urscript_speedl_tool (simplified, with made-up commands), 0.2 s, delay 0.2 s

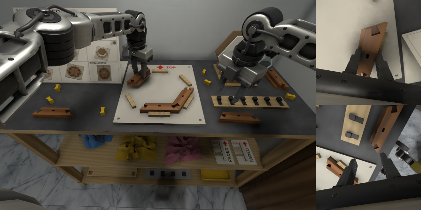R 228 333 348, 0 100 0, 53 0 -85, 52. L -79 388 535, 0 100 0, -85 0 52, 33. Base. Camera 444, 0 75 67, 100 0 0

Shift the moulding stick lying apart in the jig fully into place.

right: speedl(in_tool([0.000, 0.000, 0.000, 0.00, 0.00, 0.00]), a=5)
right: rq_move(133)
left: speedl(in_tool([0.016, 0.001, -0.004, 0.00, 0.00, 0.00]), a=5)
left: rq_move(200)
set_base([0.000, 0.000, 0.00])
